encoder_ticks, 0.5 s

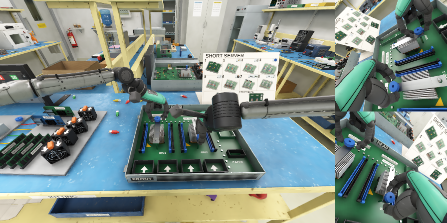R joints 121 48 -114 130 59 -76 97, 461 -115 83, 0 1 -100, 99 -16 0, 32, tips 15 23 124, 23 70 125, 6 70 125, -10 41 60, -22 40 54. L joints 106 37 -100 88 110 -50 -25, 562 43 86, 1 1 -100, -36 93 1, 30, tips 15 -24 125, 24 -69 125, 7 -69 125, -10 -40 60, -22 -40 54. Torso joints 220. Base. Camera 159 0 432, 79 0 -61, 0 -100 0
3426,2593,753,3521,2722,1182,3147,32,15,23,124,23,70,125,6,70,125,-10,41,60,-22,40,54,3255,2471,905,3049,3296,1482,1768,30,15,-24,125,24,-69,125,7,-69,125,-10,-40,60,-22,-40,54,220,0,0,2048

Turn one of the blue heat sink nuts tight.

3433,2734,721,3470,2924,1539,2421,31,15,24,124,24,70,126,6,70,125,-10,39,66,-21,38,59,3382,2448,765,3217,2857,1471,2687,31,15,-23,125,24,-69,125,7,-69,125,-10,-40,63,-22,-40,58,221,0,0,2048
